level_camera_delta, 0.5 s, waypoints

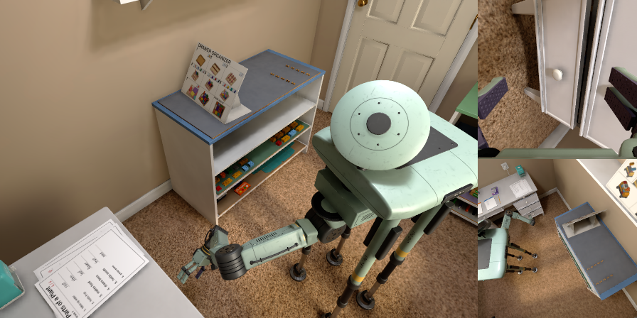R -220 1335 603, -55 62 -57, -43 -79 -44, 120. Base. Camera 1695, 0 69 72, 100 -1 0

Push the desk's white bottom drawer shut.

done
